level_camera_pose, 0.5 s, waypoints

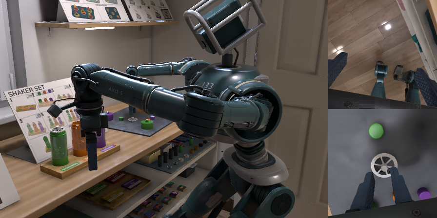R -157 495 1640, 0 100 0, 27 0 96, 27. L -184 359 788, 0 100 0, -26 0 96, 110. Base. Camera 558, 0 28 96, 100 -1 0
R461624660500600500527500596027 L454590447500600500474500596110 B500500500

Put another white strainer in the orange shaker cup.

R461624661500600500527500596027
